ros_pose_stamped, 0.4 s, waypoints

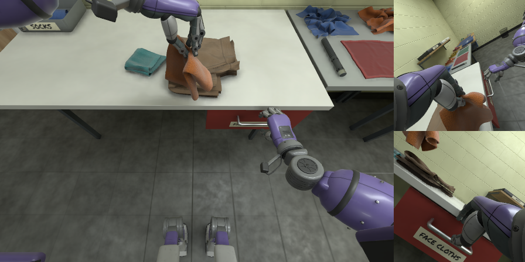R 449 -241 772, 60 2 -80, 80 5 60, 39, tips 15 20 124, 21 74 126, 4 74 125, -12 75 122. L 502 13 1023, 8 -23 -97, -33 91 -24, 3, tips 14 -33 124, 22 -51 126, 9 -51 126, -13 -47 121. Base. Head 0 62. Camera 163 0 1252, 47 0 -88, 0 -100 0
right_pose: {position: {x: 0.4489, y: -0.2407, z: 0.7724}, orientation: {x: 0.652, y: 0.689, z: 0.227, w: 0.221}}
right_gripper: {position: 0.0386}
right_thumb: {thumb_x: 0.0146, thumb_y: 0.0203, thumb_z: 0.1241}
right_index: {index_x: 0.0209, index_y: 0.0740, index_z: 0.1257}
right_middle: {middle_x: 0.0039, middle_y: 0.0738, middle_z: 0.1255}
right_ring: {ring_x: -0.0124, ring_y: 0.0745, ring_z: 0.1216}
left_pose: {position: {x: 0.5017, y: 0.0130, z: 1.0227}, orientation: {x: -0.173, y: 0.977, z: -0.121, w: 0.020}}
left_gripper: {position: 0.0033}
left_thumb: {thumb_x: 0.0138, thumb_y: -0.0327, thumb_z: 0.1245}
left_index: {index_x: 0.0218, index_y: -0.0507, index_z: 0.1258}
left_middle: {middle_x: 0.0086, middle_y: -0.0513, middle_z: 0.1258}
left_ring: {ring_x: -0.0127, ring_y: -0.0472, ring_z: 0.1214}
base: {forward: 0.0000, left: 0.0000, turn_left: 0.000}
head: {pan: 0.002, tilt: 1.083}

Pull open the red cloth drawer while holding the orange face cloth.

right_pose: {position: {x: 0.4512, y: -0.2400, z: 0.7468}, orientation: {x: 0.666, y: 0.663, z: 0.241, w: 0.243}}
right_gripper: {position: 0.0385}
right_thumb: {thumb_x: 0.0146, thumb_y: 0.0201, thumb_z: 0.1242}
right_index: {index_x: 0.0209, index_y: 0.0737, index_z: 0.1249}
right_middle: {middle_x: 0.0039, middle_y: 0.0735, middle_z: 0.1248}
right_ring: {ring_x: -0.0125, ring_y: 0.0743, ring_z: 0.1216}
left_pose: {position: {x: 0.5016, y: 0.0127, z: 1.0227}, orientation: {x: -0.174, y: 0.977, z: -0.121, w: 0.020}}
left_gripper: {position: 0.0000}
left_thumb: {thumb_x: 0.0205, thumb_y: -0.0756, thumb_z: 0.1025}
left_index: {index_x: 0.0179, index_y: -0.0242, index_z: 0.1119}
left_middle: {middle_x: 0.0046, middle_y: -0.0387, middle_z: 0.1190}
left_ring: {ring_x: -0.0126, ring_y: -0.0470, ring_z: 0.1212}
base: {forward: 0.0000, left: -0.0001, turn_left: 0.000}
